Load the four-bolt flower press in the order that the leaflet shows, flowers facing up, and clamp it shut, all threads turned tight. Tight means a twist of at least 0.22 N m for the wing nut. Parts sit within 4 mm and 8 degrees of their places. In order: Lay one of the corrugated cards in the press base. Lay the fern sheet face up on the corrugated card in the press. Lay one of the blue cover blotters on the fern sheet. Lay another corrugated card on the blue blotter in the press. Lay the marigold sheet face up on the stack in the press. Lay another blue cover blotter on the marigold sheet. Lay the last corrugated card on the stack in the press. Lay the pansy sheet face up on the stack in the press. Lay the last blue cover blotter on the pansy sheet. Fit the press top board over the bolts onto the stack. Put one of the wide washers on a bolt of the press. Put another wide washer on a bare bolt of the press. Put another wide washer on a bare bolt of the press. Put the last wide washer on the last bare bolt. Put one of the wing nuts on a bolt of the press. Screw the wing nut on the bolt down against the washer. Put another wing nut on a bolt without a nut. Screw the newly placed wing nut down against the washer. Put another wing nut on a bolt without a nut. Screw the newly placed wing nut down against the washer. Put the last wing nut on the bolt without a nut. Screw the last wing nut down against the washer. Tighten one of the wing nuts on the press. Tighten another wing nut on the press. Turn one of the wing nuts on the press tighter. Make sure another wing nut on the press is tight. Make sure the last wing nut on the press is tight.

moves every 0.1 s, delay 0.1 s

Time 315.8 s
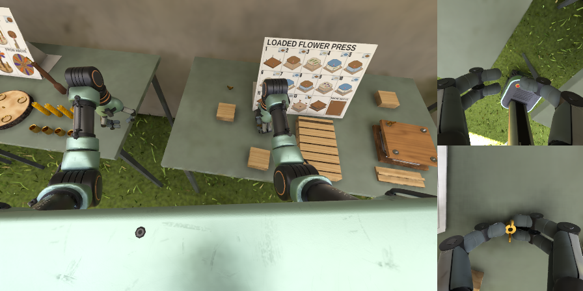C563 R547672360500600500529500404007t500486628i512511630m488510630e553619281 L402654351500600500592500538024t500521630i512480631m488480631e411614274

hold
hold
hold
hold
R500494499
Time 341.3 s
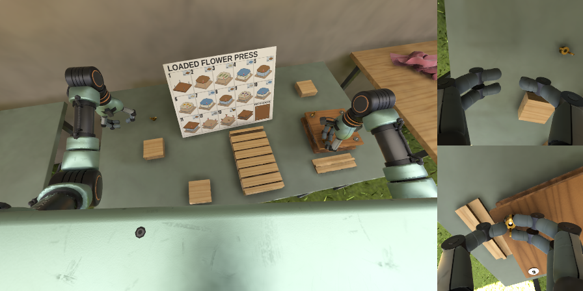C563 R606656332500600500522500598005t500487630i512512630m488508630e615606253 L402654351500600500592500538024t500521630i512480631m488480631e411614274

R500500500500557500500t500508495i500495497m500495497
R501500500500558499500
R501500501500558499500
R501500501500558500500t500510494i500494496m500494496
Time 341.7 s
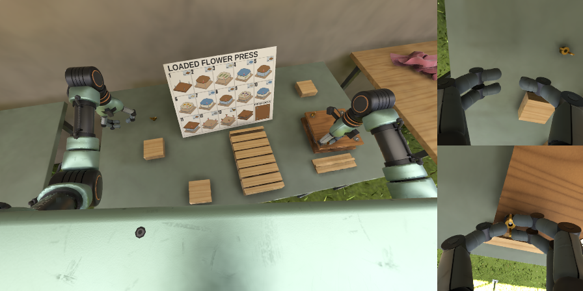C563 R606656332500600500593500537005t500487630i512512630m488507631e615607253 L402654351500600500592500538024t500521630i512480631m488480631e411614274

R501500500500557500500
R502499500500557499500
R502499499500557499500
R501499499500558500500
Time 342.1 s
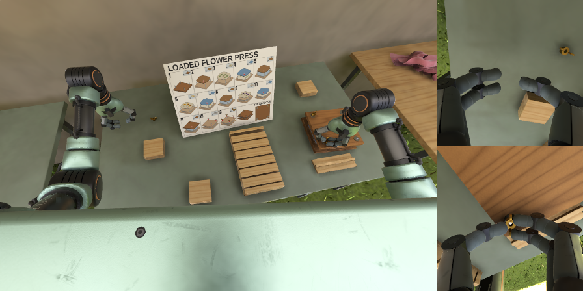C563 R606656332500600500589500454005t500488630i512512630m488507630e615607253 L402654351500600500592500538024t500521630i512480631m488480631e411614274

R501499499500554500500
R501499498500533499500
R501499498500513499500
R501499498500502500500
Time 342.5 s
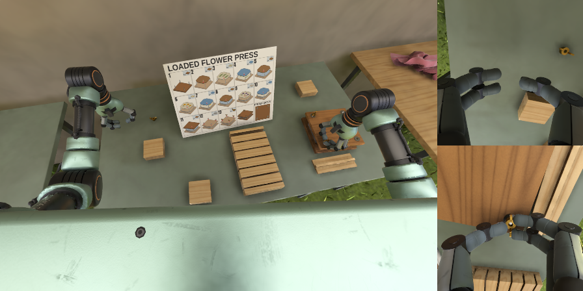C563 R606656332500600500537500407005t500488630i512512630m488507630e615607253 L402654351500600500592500538024t500521630i512480631m488480631e411614274

hold
hold
hold
Rt500508496i500495498m500495498
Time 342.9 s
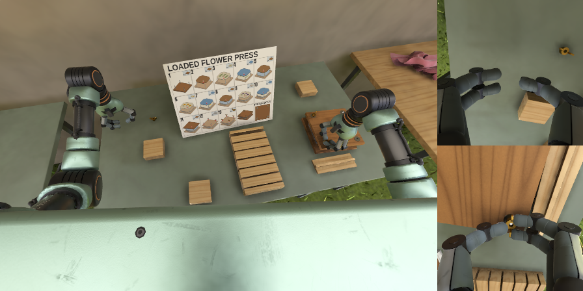C563 R606656332500600500535500406004t500488629i512511630m488507630e615606253 L402654351500600500592500538024t500521630i512480631m488480631e411614274

R500496499500499500500t500503498i500498499m500498499
R501491499500492500500t500499500i500501500m500501500
R502485499500482500500t500498500i500502500m500502500
R502487500500467500500t500496500i500504500m500504500
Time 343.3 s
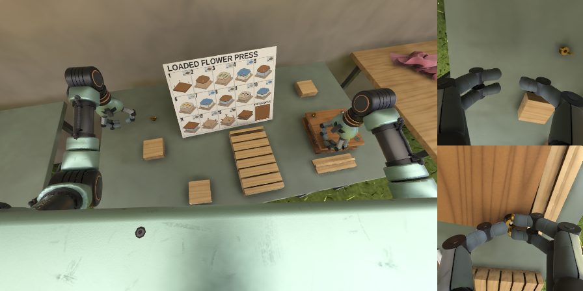C563 R606655332500600500540500408004t500488630i512512630m488507631e615606253 L402654351500600500592500538024t500521630i512480631m488480631e410614274

R500495500500452500500t500492500i500508500m500511500
R500499499500446500500i500505500
R500499499500443500500t500496500m500507500
R500499499500444500500i500501501
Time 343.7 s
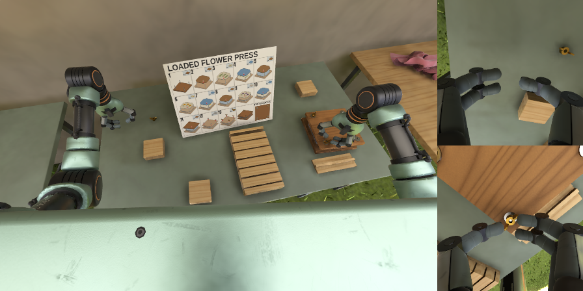C563 R607652332500600500587500450018t500482629i512518630m488516631e617604254 L402654351500600500592500538024t500521630i512480631m488480631e411614274

R500499498500444500500
R500499498500444500500
R499499499500444500500
R499499499500443500500
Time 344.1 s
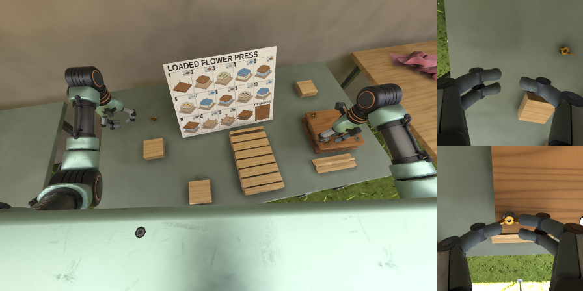C563 R607652332500600500598500521021t500480630i512519631m488518631e617604253 L402654351500600500592500538024t500521630i512480631m488480631e410614274

R500499499500444500500
R500499499500444500500
R500499499500444500500
R500499499500444500500
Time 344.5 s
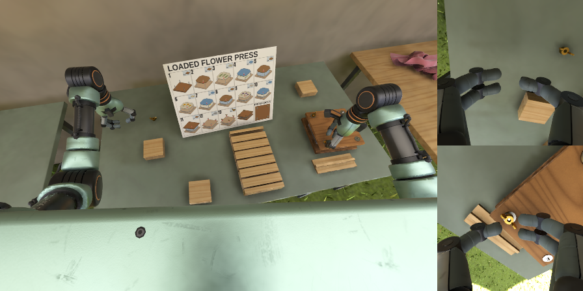C563 R607652332500600500540500592021t500480630i512519631m488518631e617604254 L402654351500600500592500538024t500521630i512480631m488480631e411614274

R500499499500445500500
R500499499500444500500
R500499499500444500500
R500499499500443500500
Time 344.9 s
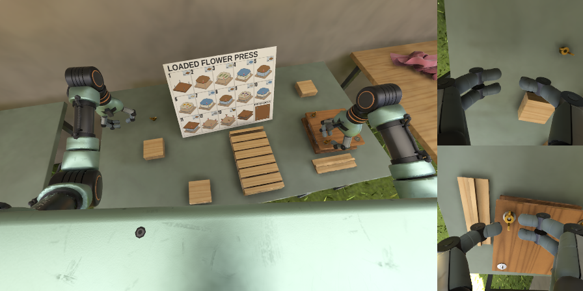C563 R607652332500600500469500595021t500480630i512519631m488518631e617604254 L402654351500600500592500538024t500521630i512480631m488480631e411614274

R500499499500444500500
R499499499500444500500
R499499499500444500500
R500499499500444500500
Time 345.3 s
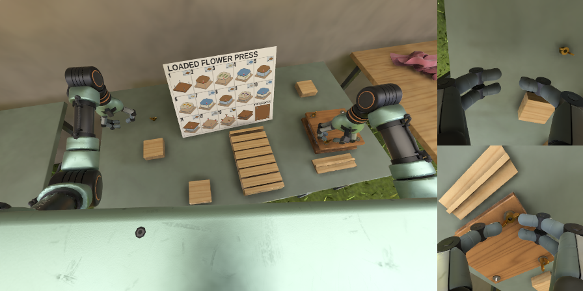C563 R607652332500600500405500530021t500480630i512519631m488518631e617604254 L402654351500600500592500538024t500521630i512480631m488480631e410614274

R500499499500444500500
R500499499500444500500
R500499498500444500500
R500499498500444500500
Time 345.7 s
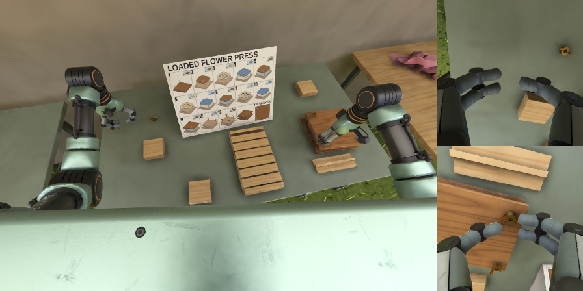C563 R607652332500600500409500458021t500480630i512519631m488518631e617604254 L402654351500600500592500538024t500521630i512480631m488480631e410614274

R500499499500445500500
R499499499500445500500
R499504499500459500500
R500512499501477500500
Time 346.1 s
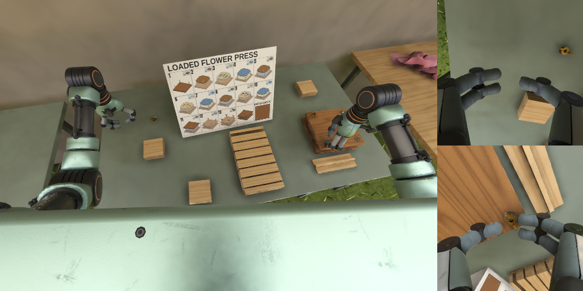C563 R607652332500600500470500405021t500480630i512519631m488518631e617604254 L402654351500600500592500538024t500521630i512480631m488480631e410614274

R500512499501492500500
R500505499500498500500
hold
hold
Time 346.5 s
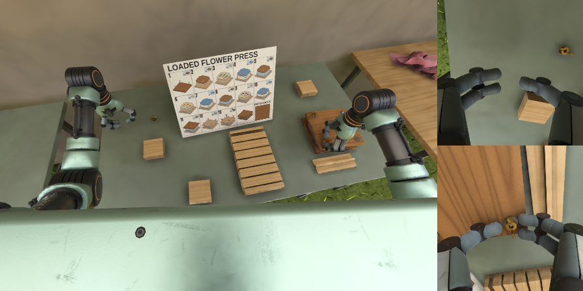C563 R607656332500600500501500400021t500480630i512519631m488518631e615606253 L402654351500600500592500538024t500521630i512480631m488480631e410614274

Rt500502500i500499500m500499500
Rt500506500i500495500m500495500
R500499499500501500500
R500499499500502500500i500495500m500495500
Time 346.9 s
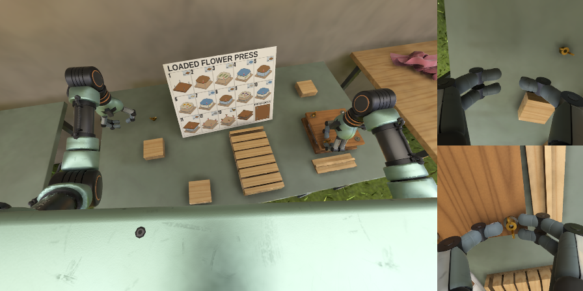C563 R607656332500600500501500400018t500482630i512518631m488517631e615606253 L402654351500600500592500538024t500521630i512480631m488480631e411614274

Rt500503500i500495500m500495500
R499499499500501500500t500503500i500495500m500495500
R499499499501502500500t500503500i500495500m500499500
Rt500499500i500495500
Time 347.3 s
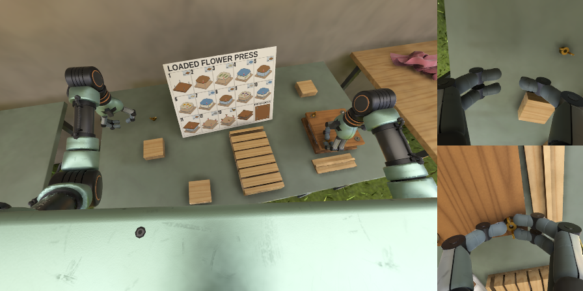C563 R607656332500600500499500400007t500487630i512511631m488512631e615606253 L402654351500600500592500538024t500521630i512480631m488480631e410614274

R500499499500505500500i500495499
R500499499499524500500t500501499i500499499m500497499
R500499499500545500500t500505497i500498498m500495497
R499499500500554500500t500509495i500496497m500492496
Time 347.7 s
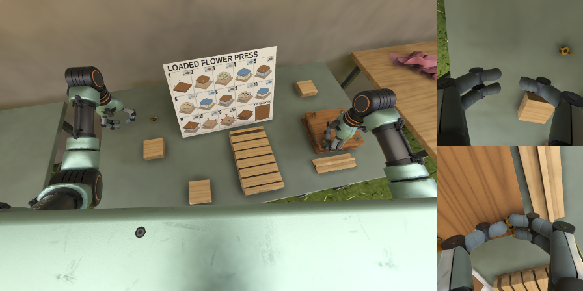C563 R607656332500600500482500402006t500487630i512506630m488513631e615606253 L402654351500600500592500538024t500521630i512480631m488480631e410614274

R499499499500556500500i500495497m500491495
R499499499500556500500t500508495m500490495
R500499499500556500500
R500499500500556500500i500495497
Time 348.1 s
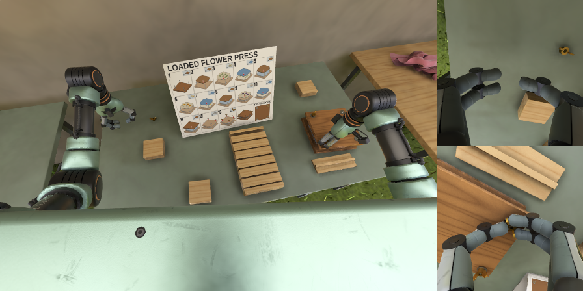C563 R607656332500600500416500446004t500489629i512506629m488513631e615606253 L402654351500600500592500538024t500521630i512480631m488480631e410614274

R500499500500558500500
R500499500500556500500
R500499500500557500500
R501499500500556500500
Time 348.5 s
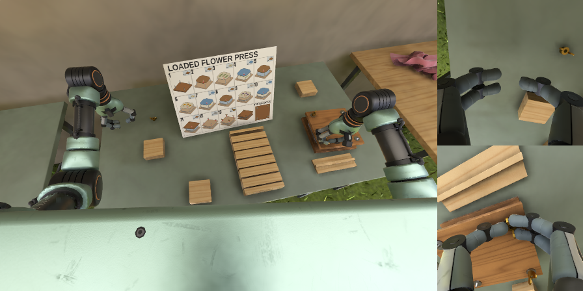C563 R607656332500600500404500527003t500489629i512506629m488512631e615606253 L402654351500600500592500538024t500521630i512480631m488480631e411614274

R501499500500555500500
R501499499500557500500
R501499499500557500500
R502499499500556500500
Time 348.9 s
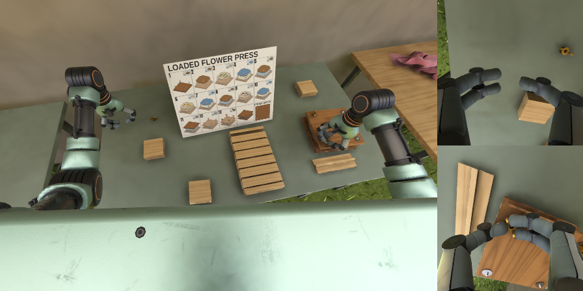C563 R607656332500600500456500590003t500489629i512506629m488512631e615606253 L402654351500600500592500538024t500521630i512480631m488480631e411614274

R501499499500557500500
R501499499500556500500
R501499499500556500500
R501499499500557500500
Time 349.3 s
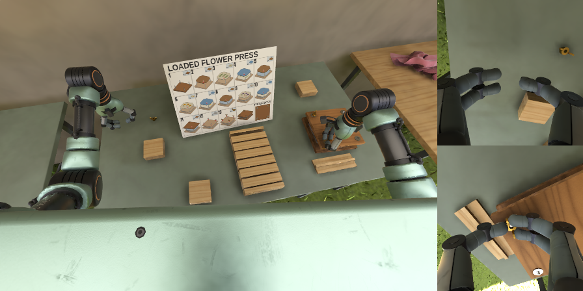C563 R607656332500600500527500596003t500489629i512506629m488512631e615606253 L402654351500600500592500538024t500521630i512480631m488480631e411614274

R500499499501556500500
R500499498501557499500
R500499498500557499500
R500499498500557500500
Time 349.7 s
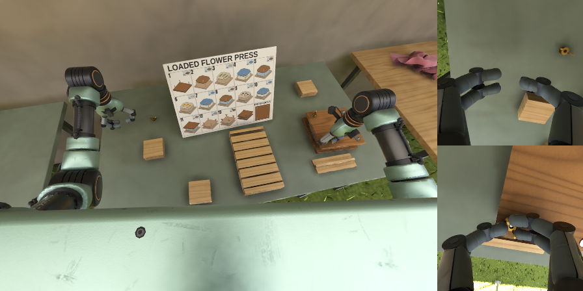C563 R607656332500600500590500544003t500489629i512506629m488512631e615606253 L402654351500600500592500538024t500521630i512480631m488480631e410614274

R499499499500555500500
R499499499500556500500
R499499499500557500500
R500499499500557500500
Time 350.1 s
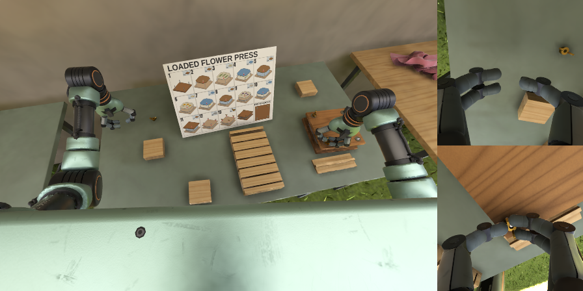C563 R607656332500600500588500453003t500489629i512506629m488512631e615606253 L402654351500600500592500538024t500521630i512480631m488480631e410614274

R500499499500553500500
R500499499500534499500
hold
R499499499500502500500
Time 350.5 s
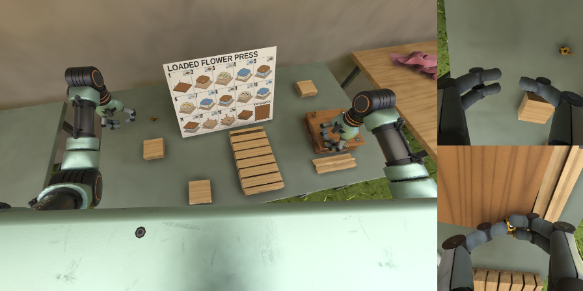C563 R607656332500600500536500407003t500489629i512506629m488512631e615606253 L402654351500600500592500538024t500521630i512480631m488480631e410614274

hold
hold
hold
hold
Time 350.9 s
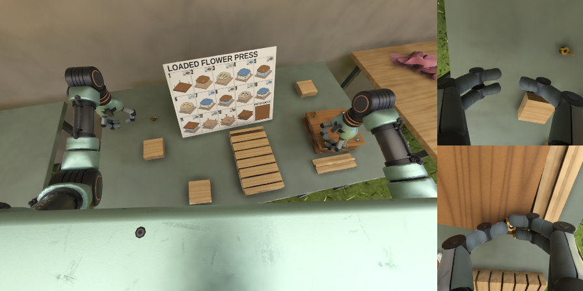C563 R607656332500600500534500406003t500489629i512506629m488512631e615606253 L402654351500600500592500538024t500521630i512480631m488480631e410614274

hold
hold
hold
hold
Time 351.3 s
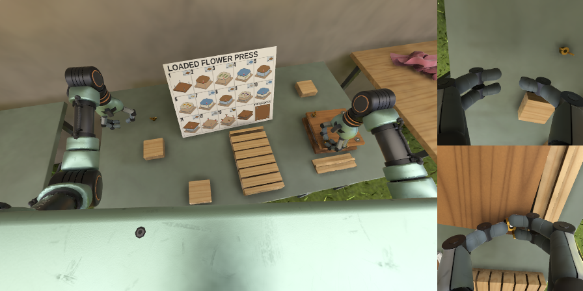C563 R607656332500600500535500406003t500489629i512506629m488512631e615606253 L402654351500600500592500538024t500521630i512480631m488480631e411614274

hold
R500498498500493500500t500507496m500491495
R500496498500486500500t500503498i500498498m500496498
R500490498500482500500t500499500i500501500m500501500
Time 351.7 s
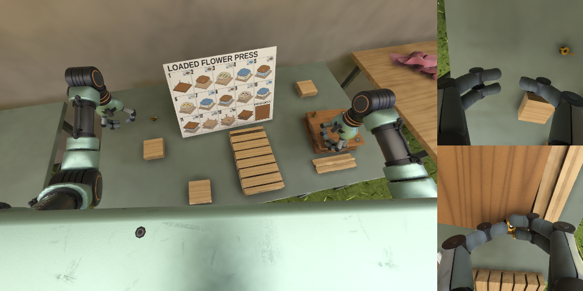C563 R607656332500600500538500408003t500488629i512506630m488512631e615606253 L402654351500600500592500538024t500521630i512480631m488480631e411614274

R499485498500479500500t500498500i500502500m500502500
R499488499500466500500t500497500i500503500m500504500
R500495499500451500500t500492500i500511501m500508500
R500498499500446500500m500505500
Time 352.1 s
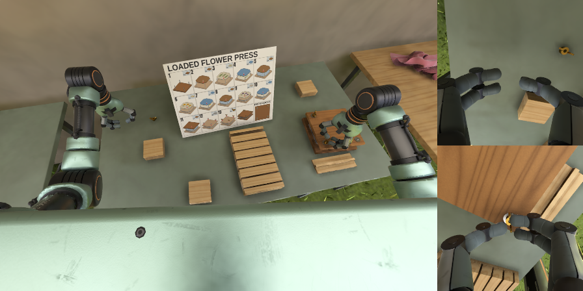C563 R607652332500600500569500428007t500487629i512508630m488513631e617604253 L402654351500600500592500538024t500521630i512480631m488480631e411614274

R500499499500445500500
R500499499500443500500
R500499499500444500500i500502500
R500499499500443500500
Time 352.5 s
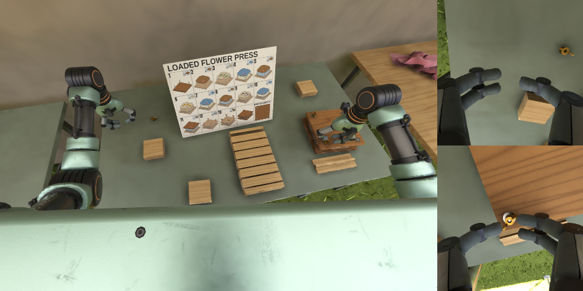C563 R607652332500600500600500492020t500480629i512517630m488518631e617604253 L402654351500600500592500538024t500521630i512480631m488480631e410614274

R500499499500443500500
R499499498500443500500
R499499498500444500500
R500499499500444500500
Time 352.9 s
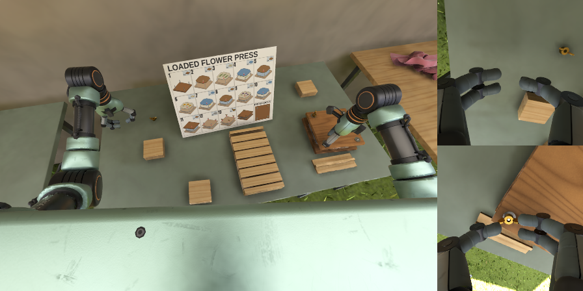C563 R607652332500600500564500577021t500480629i512518630m488518631e617604253 L402654351500600500592500538024t500521630i512480631m488480631e410614274

R500499499500443500500
R500499499500443500500
R500499499500444500500
R500499499500445500500
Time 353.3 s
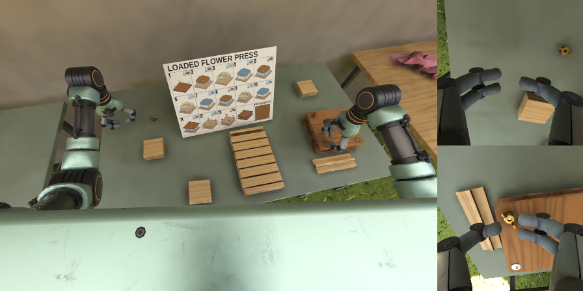C563 R607652332500600500495500600021t500480629i512519630m488518631e617604253 L402654351500600500592500538024t500521630i512480631m488480631e411614274

R500499499500444500500
R500501499500449500500
R499509499500468500500
R499514499500485500500
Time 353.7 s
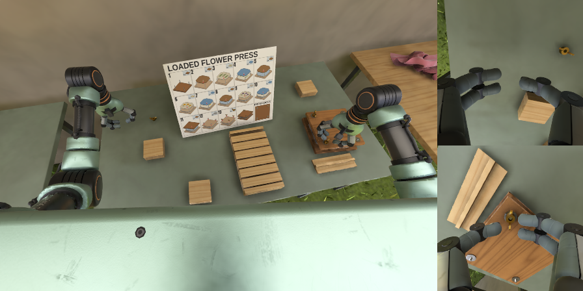C563 R607652332500600500423500564021t500480629i512519630m488518631e617604253 L402654351500600500592500538024t500521630i512480631m488480631e410614274

hold
R500502499
hold
hold
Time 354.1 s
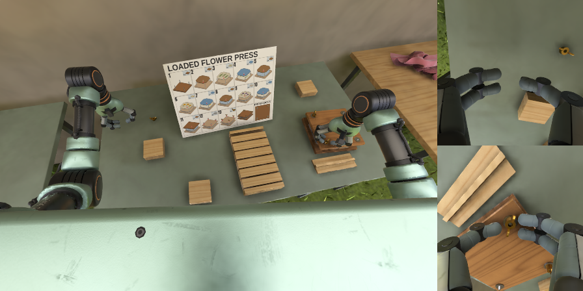C563 R607656332500600500411500546021t500480629i512519630m488518631e615606253 L402654351500600500592500538024t500521630i512480631m488480631e411614274

Rt500506500i500495500m500495499
R500498499500501500500
R500498499500502500500i500495500m500495500
Rt500503500i500495500m500495500
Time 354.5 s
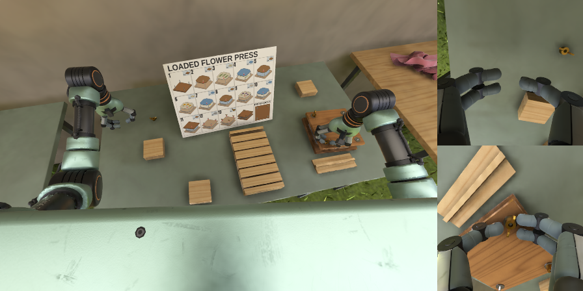C563 R607656332500600500412500547014t500484629i512516631m488515630e615606253 L402654351500600500592500538024t500521630i512480631m488480631e411614274

R500499499500501500500t500502500i500495500m500495500
R500499499500502500500t500503500i500499500m500495500
Rt500503500i500501500m500495500
R500499499500505500500t500499500m500495500
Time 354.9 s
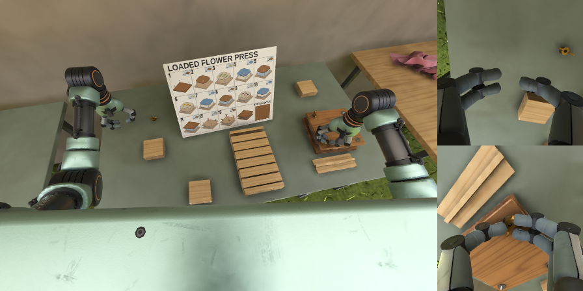C563 R607656332500600500413500549007t500487629i512512631m488510631e615606253 L402654351500600500592500538024t500521630i512480631m488480631e411614274

R499500499500524500500t500500499i500497499m500499499
R499500499500545500500t500504497i500494497m500497498
R500499499500554500500t500509495i500491496m500495496
R500499499501557500500
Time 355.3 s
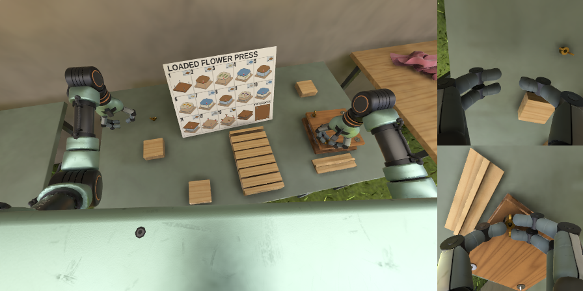C563 R607656332500600500428500569006t500486629i512512631m488507630e615606253 L402654351500600500592500538024t500521630i512480631m488480631e410614274

R500499499501556500500t500508496i500493497m500495497
R500499499500556500500t500507496i500494497m500496498
R500499499500557500500
R499499499500557500500
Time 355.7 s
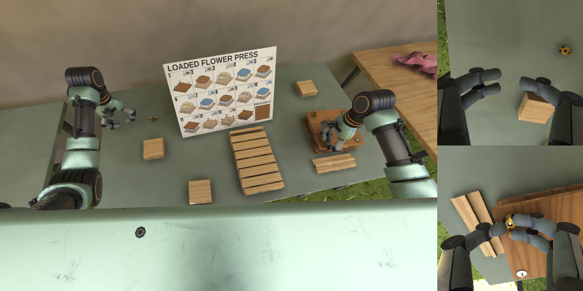C563 R607656332500600500514500599005t500487629i512511631m488507630e615606253 L402654351500600500592500538024t500521630i512480631m488480631e411614274

R500499499500557500500
R500499499500557500500
R500499499500557499500
R500499499500556499500
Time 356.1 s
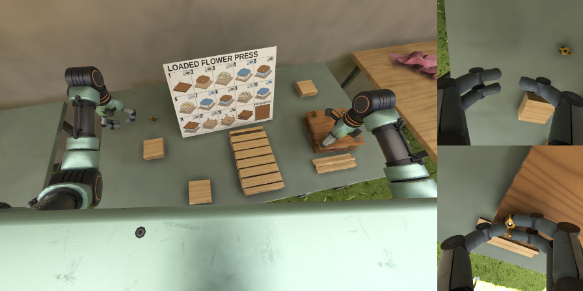C563 R607656332499600500584501554005t500487630i512511631m488507630e615606253 L402654351500600500592500538024t500521630i512480631m488480631e411614274

R500499499501557500500
R500499499501557500500
R500499499500557500500
R500499499500556500500
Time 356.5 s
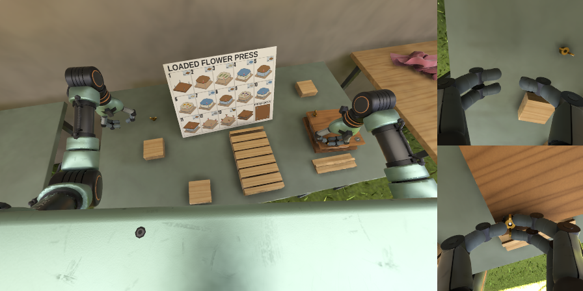C563 R607656332500600500596500473005t500487629i512511631m488507630e615606252 L402654351500600500592500538024t500521630i512480631m488480631e411614274

R500499499500557500500
R500499499500553500500
R500499499500532500500
R500499498500512500500
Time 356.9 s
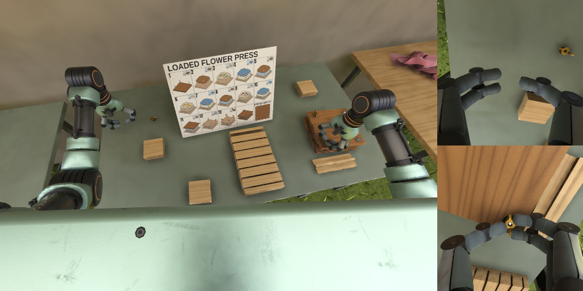C563 R607656332500600500546500411005t500487629i512511631m488507630e615606253 L402654351500600500592500538024t500521630i512480631m488480631e411614274

Ri500493496
Rt500508495
R500499499t500509495i500492496m500495497
Rm500494497
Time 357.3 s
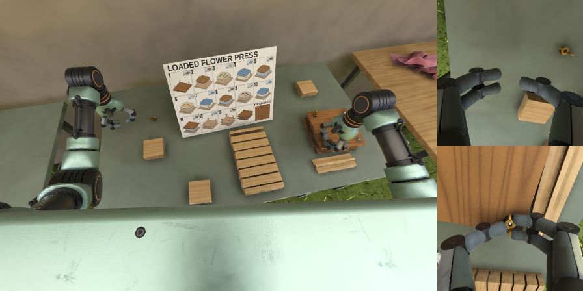C563 R607656332500600500536500407005t500487629i512511631m488507630e615606252 L402654351500600500592500538024t500521630i512480631m488480631e410614274

Rt500506497i500495497m500496498
R500498499t500501500i500499500m500499500
R500495499500498500500t500499500i500501500m500501500
R501489499500491500500t500497500i500503500m500503500
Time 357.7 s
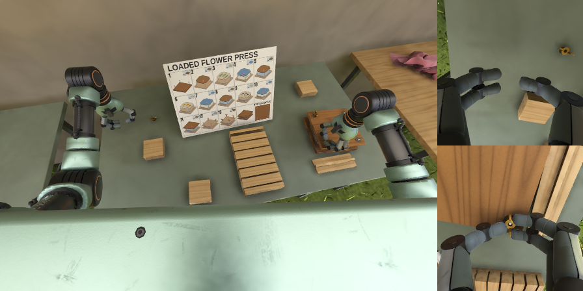C563 R607656332500600500536500407005t500487630i512511631m488507631e615606253 L402654351500600500592500538024t500521630i512480631m488480631e411614274

R502486500500478500500t500496500i500505500m500504500
R502491500500462500500t500493500i500507500m500510500
R501496499500450500500t500495500i500505500
R500498499500445500500
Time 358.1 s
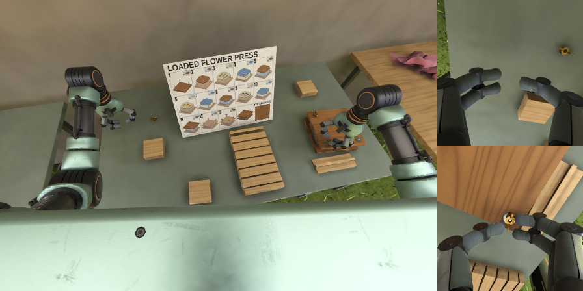C563 R608652332500600500564500423014t500483630i512515631m488512631e617604253 L402654351500600500592500538024t500521630i512480631m488480631e411614274

R499499499500446500500m500503500
R499499499500445500500
R500499499500445500500t500501500
R500499499500444500500
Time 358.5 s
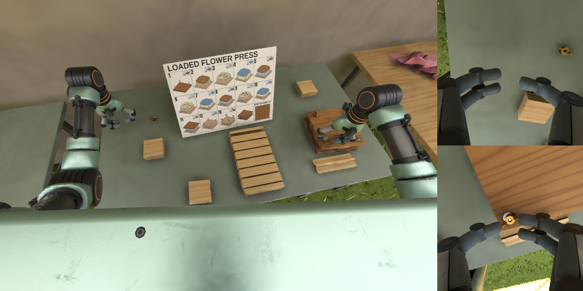C563 R608652332500600500599500484021t500480630i512518631m488518631e617604253 L402654351500600500592500538024t500521630i512480631m488480631e410614274

R500499499500445500500
R500499499500445500500
R500499498500446500500
R500499498500445500500
